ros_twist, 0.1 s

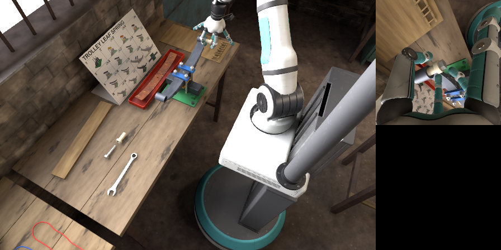R 470 -421 1042, 12 0 -99, -4 100 0, 49, tips 0 -33 147, 107 -35 135, 19 26 147, -19 26 147, -106 -35 135. Base. Camera 94 580 1923, 24 -47 -85, -89 -45 0

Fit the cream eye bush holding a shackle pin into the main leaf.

twist: {linear: {x: 0.000, y: 0.000, z: 0.000}, angular: {x: 0.00, y: 0.00, z: 0.00}}
gripper: {position: 0.051}
thumb: {thumb_x: 0.000, thumb_y: 0.000, thumb_z: 0.000}
index: {index_x: 0.000, index_y: 0.000, index_z: 0.000}
middle: {middle_x: 0.000, middle_y: 0.000, middle_z: 0.000}
ring: {ring_x: 0.000, ring_y: 0.000, ring_z: 0.000}
little: {little_x: 0.000, little_y: 0.000, little_z: 0.000}
cmd_vel: {linear: {x: 0.000, y: 0.000}, angular: {z: 0.00}}
